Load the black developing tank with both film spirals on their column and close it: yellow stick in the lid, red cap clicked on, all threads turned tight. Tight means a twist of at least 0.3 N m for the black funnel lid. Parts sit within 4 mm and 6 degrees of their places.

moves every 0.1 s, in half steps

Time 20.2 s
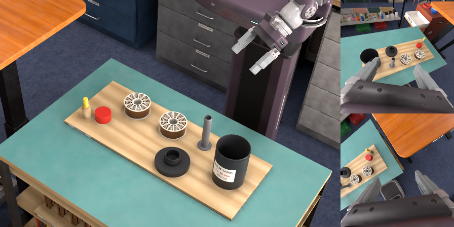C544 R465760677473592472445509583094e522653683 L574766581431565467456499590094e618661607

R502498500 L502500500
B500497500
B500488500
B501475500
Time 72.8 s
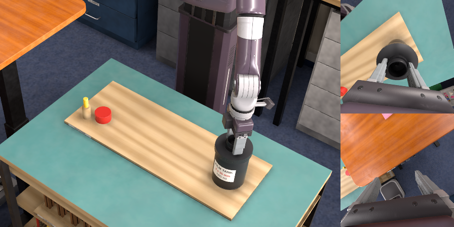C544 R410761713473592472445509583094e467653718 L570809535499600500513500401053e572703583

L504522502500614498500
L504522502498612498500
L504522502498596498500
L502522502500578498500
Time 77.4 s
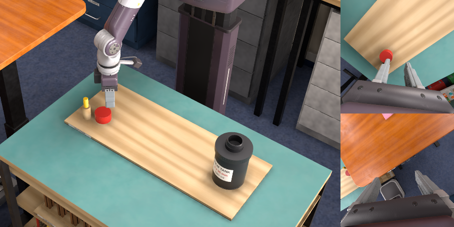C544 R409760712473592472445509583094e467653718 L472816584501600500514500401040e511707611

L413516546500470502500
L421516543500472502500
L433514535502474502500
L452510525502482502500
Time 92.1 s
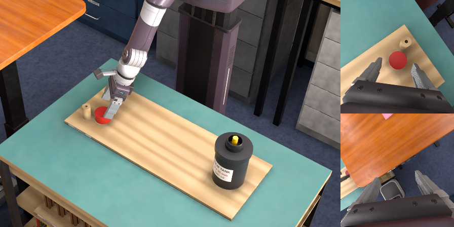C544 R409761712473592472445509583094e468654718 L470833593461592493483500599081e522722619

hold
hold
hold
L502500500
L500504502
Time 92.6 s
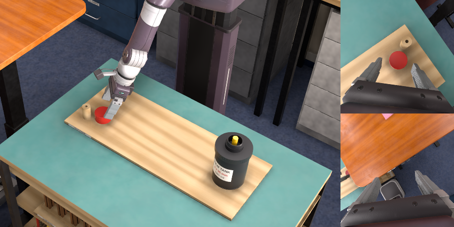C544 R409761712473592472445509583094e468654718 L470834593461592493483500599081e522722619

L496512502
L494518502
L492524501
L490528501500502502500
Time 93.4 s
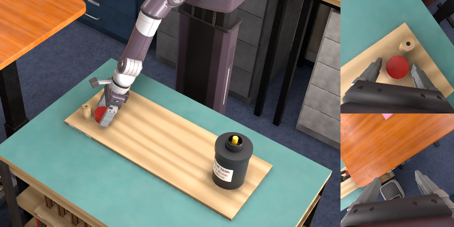C544 R409761712473592472445509583094e468654718 L466843593460592494484500599081e519732618

hold
hold
L502498500500500500464
hold
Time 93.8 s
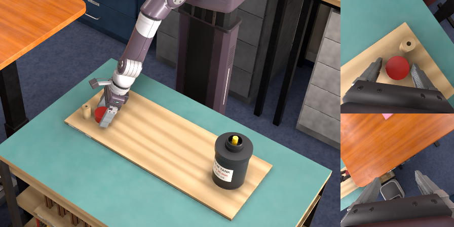C544 R410761712473592472445509583094e468654718 L465843593460591494484500599066e519733618

hold
hold
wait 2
L502490500
L504478500
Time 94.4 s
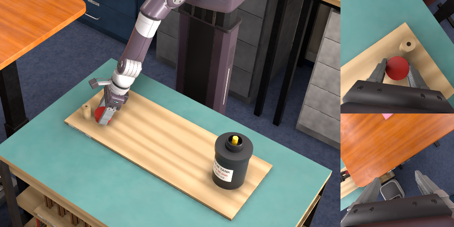C544 R409761712473592472445509583094e468654718 L465843593460592494484500599055e519732618

L510464497500498500500
L519452491500494500500
L537444481500490500500
L554444470500486500500
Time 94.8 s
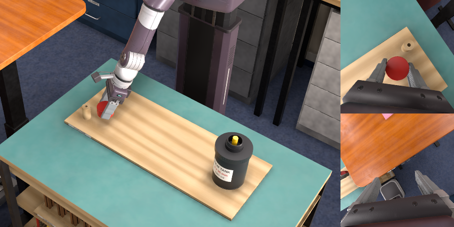C544 R409761712473592472445509583094e468654718 L469834590460591492480500598055e522723618

L573450459500482500500
L586454450500478498500
L594456446500476498500
L594458446502474498500
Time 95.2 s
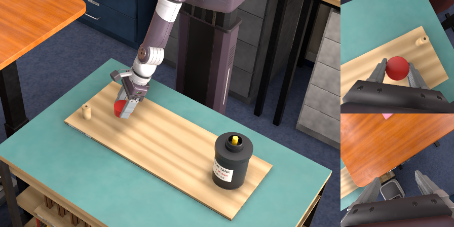C544 R410761712473592472445509583094e468654718 L485824581462591486466500594055e533713616

L594460448500472500500
L594458448500472498500
L594458448500472498500
L594458446500472498500
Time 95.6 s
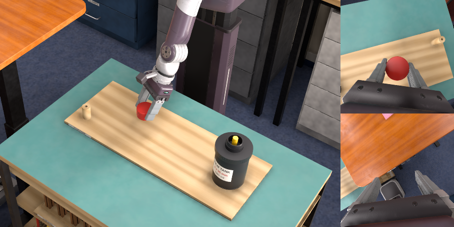C544 R410760712473592472445509583094e468654718 L504815571465591479449500586055e544704613

L594458446500472498500
L594458444500472498500
L594458444500472500500
L594458446500472500500
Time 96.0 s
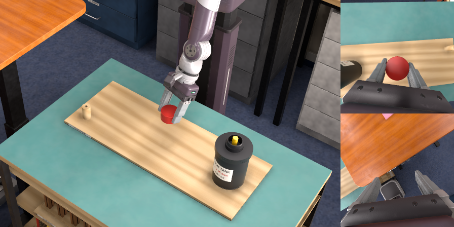C544 R410760712473592472445509583094e468654718 L523807560469591473433499574055e554696610

L594456448500472498500
L596458449500474498500
L596462447500474498500
L596468447500474498500
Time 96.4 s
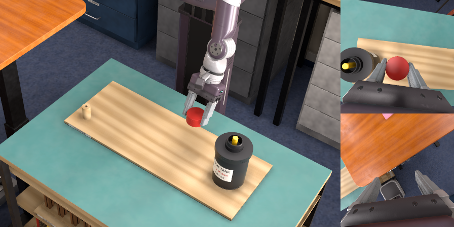C544 R410760712473592472445509583094e468654718 L542798549475591468420499560055e563688605

L596478447500474498500
L596488447500476500500
L590494450498478500500
L577496459498482500500
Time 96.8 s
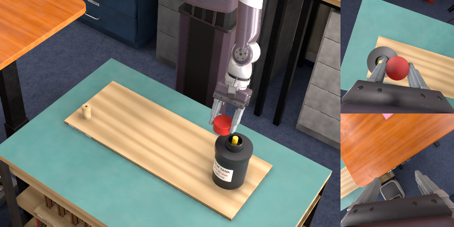C544 R410760712473592472445509583094e468654718 L561796538481592465411499546055e573687599

L556496470498486498500
L535498482500490498500
L517498493
hold
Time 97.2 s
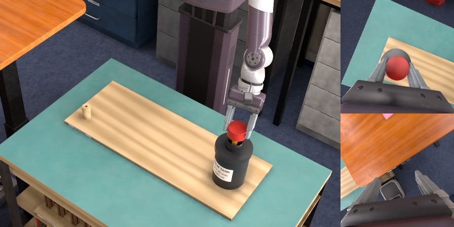C544 R410760712473592472445509583094e468654718 L570796534484592464408500539055e576687596

hold
hold
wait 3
L498498502
hold
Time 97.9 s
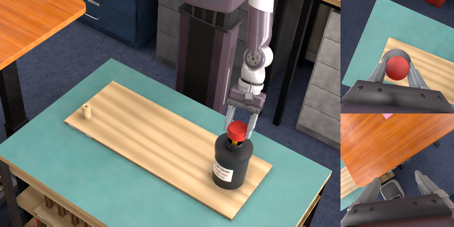C544 R410760712473592472445509583094e468654718 L570795534484592463408500539055e576687596

hold
hold
L500500502
L500502502
L500504502
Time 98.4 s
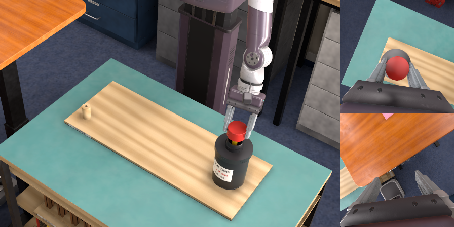C544 R410760712473592472445509583094e468654718 L569796534484592463408500539055e576688596

L500508500
L498514500
L498520502498500500500
L500524502
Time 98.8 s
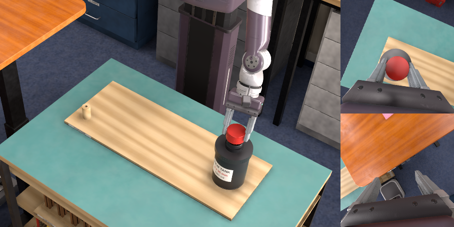C544 R410760712473592472445509583094e468654718 L569799534484592463408500539055e576690596

L500524502
L500522502
L500520502
L500518504
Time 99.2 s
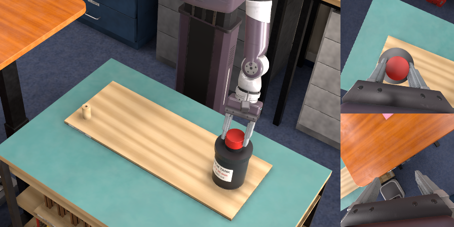C544 R410760712473592472445509583094e468654718 L569804534484591462408500539055e576695595

L500516504
L500520504
L500520504
hold
